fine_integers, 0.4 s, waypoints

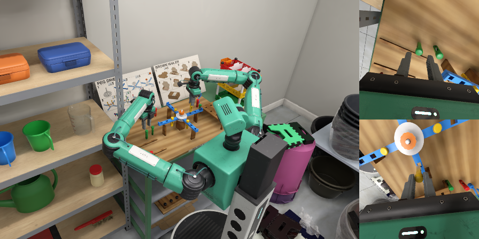R 521 -244 197, 2 0 -100, 93 -37 2, 17. L 597 65 122, 1 -2 -100, 14 -99 2, 33. Base. Camera -418 921 1166, 53 -60 -60, -71 -70 7
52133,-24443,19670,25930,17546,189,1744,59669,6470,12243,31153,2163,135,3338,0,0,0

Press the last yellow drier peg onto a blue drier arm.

52380,-24483,19193,25793,17770,195,0,59678,6484,12239,31152,2165,134,3338,4,-7,3
